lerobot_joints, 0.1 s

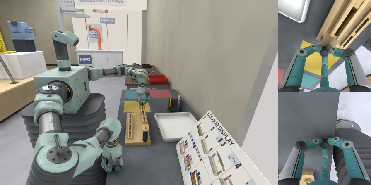R joints 79 65 -105 139 -140 93 78, 310 -283 18, 0 -1 -100, -87 50 -1, 19, tips 0 -16 146, 15 9 146, -16 9 146. L joints 86 45 -85 107 -130 114 -95, 480 221 125, 0 0 -100, -49 -87 0, 16, tips 0 15 144, 15 -9 145, -14 -8 145. Torso joints 342. Base. Camera 406 -779 617, 5 93 -37, 100 -5 1
{"right_j1.pos": 79.4, "right_j2.pos": 65.3, "right_j3.pos": -104.5, "right_j4.pos": 138.7, "right_j5.pos": -139.9, "right_j6.pos": 93.2, "right_j7.pos": 78.2, "right_grip.pos": 13, "right_thumb_x.pos": 0.0, "right_thumb_y.pos": -16.2, "right_thumb_z.pos": 145.8, "right_index_x.pos": 15.2, "right_index_y.pos": 8.7, "right_index_z.pos": 146.0, "right_middle_x.pos": -15.9, "right_middle_y.pos": 8.9, "right_middle_z.pos": 145.6, "left_j1.pos": 86.0, "left_j2.pos": 44.7, "left_j3.pos": -84.8, "left_j4.pos": 107.1, "left_j5.pos": -129.8, "left_j6.pos": 113.9, "left_j7.pos": -95.1, "left_grip.pos": 11, "left_thumb_x.pos": 0.0, "left_thumb_y.pos": 14.9, "left_thumb_z.pos": 144.4, "left_index_x.pos": 14.7, "left_index_y.pos": -8.7, "left_index_z.pos": 145.0, "left_middle_x.pos": -13.8, "left_middle_y.pos": -7.9, "left_middle_z.pos": 145.0, "t1.pos": 341.6, "forward.pos": 0.0, "left.pos": 0.0, "turn_left.pos": 0.0}

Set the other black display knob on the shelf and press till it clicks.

{"right_j1.pos": 79.4, "right_j2.pos": 65.2, "right_j3.pos": -104.5, "right_j4.pos": 138.6, "right_j5.pos": -139.8, "right_j6.pos": 93.2, "right_j7.pos": 78.1, "right_grip.pos": 2, "right_thumb_x.pos": 0.0, "right_thumb_y.pos": -10.3, "right_thumb_z.pos": 143.5, "right_index_x.pos": 6.2, "right_index_y.pos": 3.7, "right_index_z.pos": 142.0, "right_middle_x.pos": -8.3, "right_middle_y.pos": 4.7, "right_middle_z.pos": 142.1, "left_j1.pos": 85.3, "left_j2.pos": 44.6, "left_j3.pos": -84.9, "left_j4.pos": 106.9, "left_j5.pos": -130.0, "left_j6.pos": 113.3, "left_j7.pos": -94.9, "left_grip.pos": 1, "left_thumb_x.pos": 0.0, "left_thumb_y.pos": -4.9, "left_thumb_z.pos": 132.5, "left_index_x.pos": -13.5, "left_index_y.pos": 7.3, "left_index_z.pos": 124.1, "left_middle_x.pos": 15.4, "left_middle_y.pos": 8.0, "left_middle_z.pos": 122.9, "t1.pos": 341.5, "forward.pos": 0.0, "left.pos": 0.0, "turn_left.pos": 0.0}
